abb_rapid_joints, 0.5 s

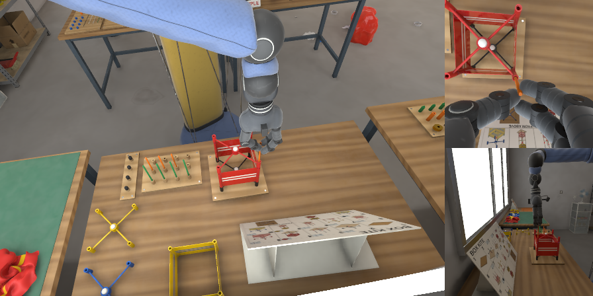R joints 94 38 -112 97 -66 5 84, 779 -199 283, -3 11 -99, 42 90 9, 0, tips 0 -9 176, 15 10 178, -15 5 177. Torso joints 883. Base. Camera 1109 -499 869, -53 27 -80, 53 85 -7
MoveAbsJ [94.1,37.8,-112.0,97.2,-65.7,5.1,84.0], vmax, fine, tool0;
g_MoveTo 0.0;
Set_thumb [0.0,-9.3,175.9];
Set_index [15.2,10.1,177.8];
Set_middle [-15.2,5.1,176.9];
Set_torso [882.7];
Set_base [0.0,0.0,0.0];

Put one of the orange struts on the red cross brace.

MoveAbsJ [94.1,37.8,-112.0,97.2,-65.7,5.2,84.1], vmax, fine, tool0;
g_MoveTo 9.0;
Set_thumb [0.0,-17.6,176.1];
Set_index [15.2,18.2,178.2];
Set_middle [-15.2,15.4,178.0];
